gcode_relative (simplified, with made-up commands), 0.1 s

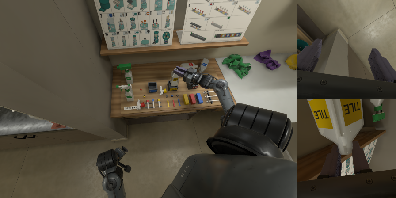R 376 -559 1081, 99 6 -15, -6 100 0, 25. L 310 90 938, 0 0 -100, 0 100 0, 94. Base. Head -50 65. Camera 199 -47 1675, 28 -33 -90, -77 -64 0

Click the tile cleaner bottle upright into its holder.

T1 G91 G1 X0.6 Y0.0 Z-3.9 A0.0 B0.0 C-0.2 S0.0
